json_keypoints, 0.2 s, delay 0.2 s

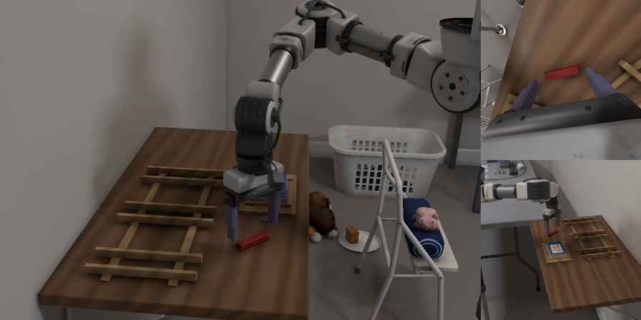R 561 241 42, -1 -1 -100, 40 92 -1, 91. Base. Camera 134 1143 604, 41 -82 -39, -89 -46 1
{"arm": {"points": [561.5, 241.7, 162.2, 538.4, 190.0, 42.7, 582.8, 292.0, 41.7]}, "base": [0.0, 0.0, 0.000]}

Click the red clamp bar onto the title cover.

{"arm": {"points": [562.3, 240.7, 135.6, 539.8, 190.1, 15.4, 583.5, 292.5, 15.7]}}
